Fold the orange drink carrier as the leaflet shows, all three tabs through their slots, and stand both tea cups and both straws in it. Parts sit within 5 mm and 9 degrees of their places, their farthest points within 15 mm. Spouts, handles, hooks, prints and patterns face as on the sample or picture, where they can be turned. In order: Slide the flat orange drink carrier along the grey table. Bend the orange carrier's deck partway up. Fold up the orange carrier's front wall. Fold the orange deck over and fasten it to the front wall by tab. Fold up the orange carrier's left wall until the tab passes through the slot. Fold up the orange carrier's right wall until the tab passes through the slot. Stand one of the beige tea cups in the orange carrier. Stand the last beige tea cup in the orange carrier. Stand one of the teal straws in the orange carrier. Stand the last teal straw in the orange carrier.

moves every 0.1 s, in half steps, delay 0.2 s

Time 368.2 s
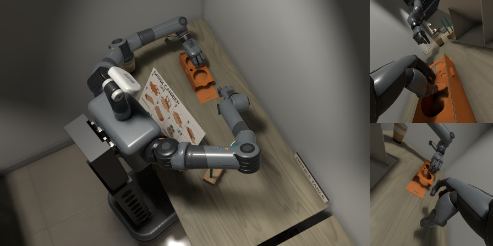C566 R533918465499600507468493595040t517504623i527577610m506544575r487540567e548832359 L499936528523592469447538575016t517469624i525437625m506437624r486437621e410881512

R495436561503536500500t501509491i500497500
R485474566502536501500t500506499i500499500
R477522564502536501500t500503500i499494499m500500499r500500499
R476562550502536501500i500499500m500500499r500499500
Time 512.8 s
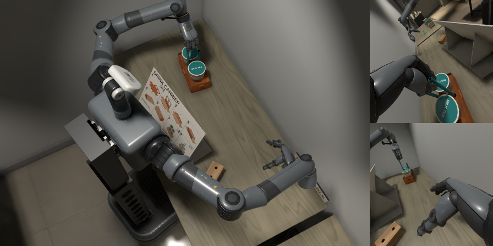C566 R576899388429569517523499597096t517487622i529604624m506607625r482607621e532839318 L490890523501600495448504585003t517465624i524442625m506447624r487450621e397857520

hold
hold
hold
hold
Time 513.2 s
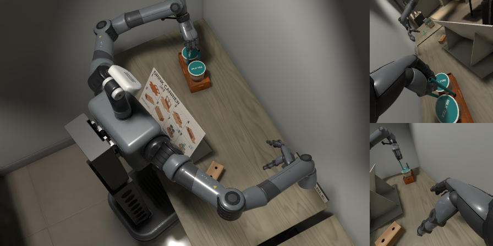C566 R576899388429569517523499597096t517487622i529604624m506607625r482607621e532839318 L490890523501600495448504585004t517466624i524443625m506447624r487450621e397857520

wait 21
Lt501493499
hold
hold
hold
hold
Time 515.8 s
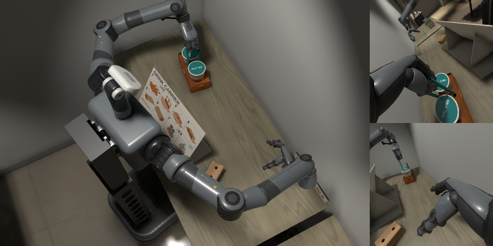C566 R576899388429569517523499597096t517487622i529604624m506607625r482607621e532839318 L490890523501600495448504585004t517466624i524443625m506447624r487450621e397857520

hold
hold
L503512497503500500500
L504522495504500501500
L503520497
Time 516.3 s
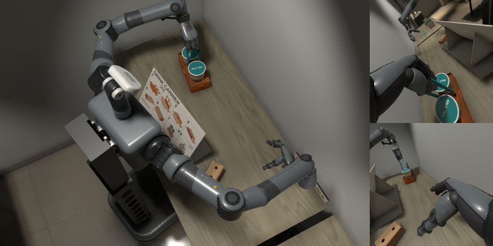C566 R576899388429569517523499597096t517487622i529604624m506607625r482607621e532839318 L490890523501600496448504585004t517466624i524443625m506447624r487450621e397857520

L501514498
L500512500
L500512500
L498514499
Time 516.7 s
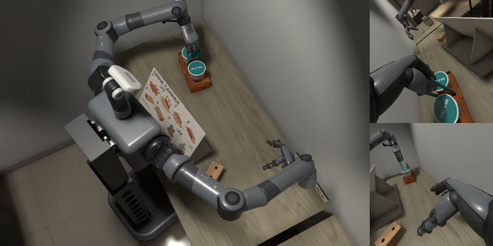C566 R576899388429569517523499597096t517487622i529604624m506607625r482607621e532839318 L491894522500600497448502586004t517466624i524443625m506447624r487450621e398859520

L498516499
L500518500
L502516501t500495498i500502500m500501500r500499500
L500508500t500495498i500501500m500502500
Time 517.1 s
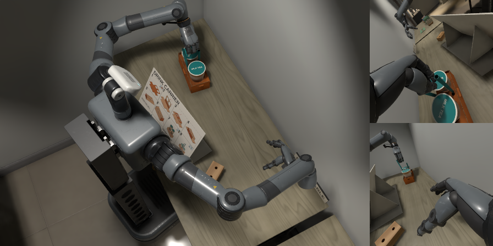C566 R576899388429569517523499597096t517487622i529604624m506607625r482607621e532839318 L490897522500600497448502586000t517463624i524447623m506447624r487450621e397860519

Li500502500
hold
hold
hold
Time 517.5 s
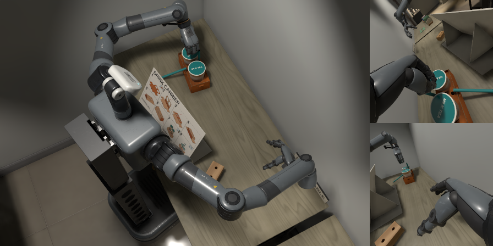C566 R576899388429569517523499597096t517487622i529604624m506607625r482607621e532839318 L491899522500600497448502586000t517460622i524448624m506449624r487449621e397861519

Lt500497500
Lt500499500i500501500
Lt500499500
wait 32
L500518500
L500534500
L500528500
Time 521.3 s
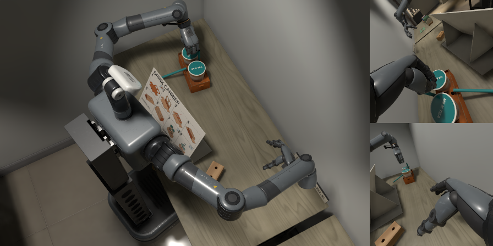C566 R576899388429569517523499597096t517487622i529604624m506607625r482607621e532839318 L491899522500600497448502586000t517460623i524448624m506449624r487449621e397861519

hold
hold
hold
hold
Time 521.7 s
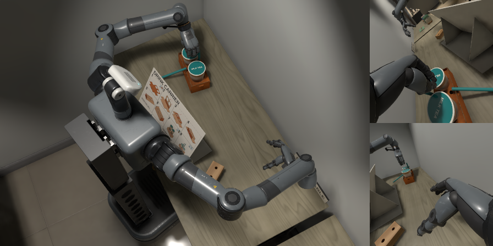C566 R576899388429569517523499597096t517487622i529604624m506607625r482607621e532839318 L491904522500600497448503586000t517460623i524448624m506449624r487449621e397863519

L500500500
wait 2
Lt500504501i501493502m500503498
Lt500517503i502482504m500510485r501508492
Lt500534503i504460503m500512467r501517473
Lt501540500i504456498m500505459r500513455
Lt500536496i503468496m500497469r499503459
